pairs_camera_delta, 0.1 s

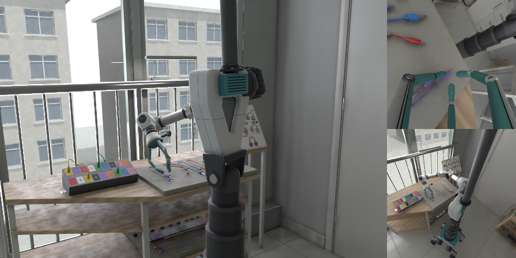R -127 189 1525, 40 78 -47, -55 -21 -81, 27, tips 0 -20 200, 17 10 200, -17 10 200. Base. Camera 533, -1 -98 -18

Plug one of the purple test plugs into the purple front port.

position x=+2 y=+11 z=-1 rotation rx=+0.0 ry=+0.0 rz=+0.1 grip=+1 thumb thumb_x=+0 thumb_y=+0 thumb_z=+0 index index_x=-1 index_y=-1 index_z=+0 middle middle_x=+0 middle_y=+0 middle_z=+0 | base forward=+0 left=+0 turn_left=+0.0
